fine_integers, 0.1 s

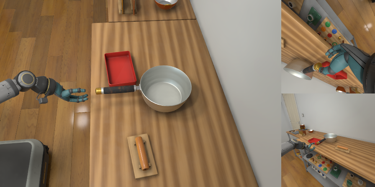R 607 6 71, 100 1 0, -1 17 -99, 44, tips 13 11 104, 20 68 105, 5 68 105. Base. Camera 736 -580 868, 9 58 -81, 99 -11 4
60743,554,7120,-10894,12820,-10708,4440,1271,1077,10441,2045,6772,10520,533,6782,10523,0,0,0

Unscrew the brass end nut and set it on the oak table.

60723,633,7140,-10866,12795,-10729,4490,1239,1044,10444,2043,6792,10521,511,6810,10520,-12,6,0
